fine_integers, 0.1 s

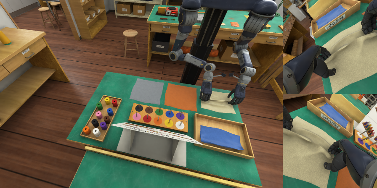R 340 58 17, -5 12 -99, 100 -1 -5, 42, tips 15 18 124, 21 76 126, 4 74 125, -13 76 122, -28 76 109. L 327 242 18, -5 -12 -99, -100 1 5, 44, tips 15 -18 124, 21 -77 125, 4 -76 125, -13 -74 122, -28 -76 109. Base. Camera 1085 -312 836, -62 -13 -77, -21 98 0
33970,5839,1721,-21446,-21273,-704,4197,1502,1797,12428,2081,7610,12561,405,7379,12470,-1270,7581,12177,-2759,7573,10901,32744,24161,1779,21356,-21403,724,4382,1488,-1761,12414,2085,-7652,12506,361,-7634,12532,-1282,-7433,12202,-2753,-7639,10886,0,0,0

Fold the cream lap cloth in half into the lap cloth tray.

33771,5891,1575,-21447,-21279,-759,3661,1552,2469,12328,2081,7116,12511,406,7232,12524,-1270,6958,12169,-2757,7140,10900,32771,24245,1727,21350,-21396,722,3833,1538,-2533,12313,2085,-7266,12465,363,-7350,12482,-1281,-7075,12202,-2751,-7308,10885,-4,11,1
